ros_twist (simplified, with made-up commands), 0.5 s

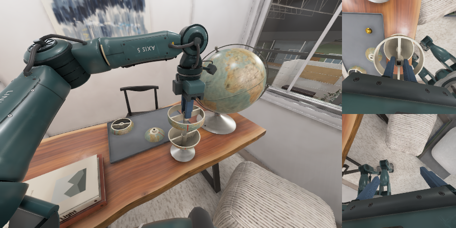R 278 -371 1011, 0 0 -100, 0 -100 0, 110. L 445 35 978, 0 -1 -100, -89 -46 0, 22. Base. Head 12 35. Camera 115 18 1200, 80 17 -57, 21 -98 0

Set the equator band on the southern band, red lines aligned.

right_twist: {linear: {x: 0.000, y: 0.000, z: 0.000}, angular: {x: 0.00, y: 0.00, z: 0.00}}
right_gripper: {position: 0.110}
left_twist: {linear: {x: 0.000, y: 0.000, z: -0.040}, angular: {x: 0.00, y: 0.00, z: 0.00}}
left_gripper: {position: 0.000}
cmd_vel: {linear: {x: 0.000, y: 0.000}, angular: {z: 0.000}}
head: {pan: 0.00, tilt: 0.00}
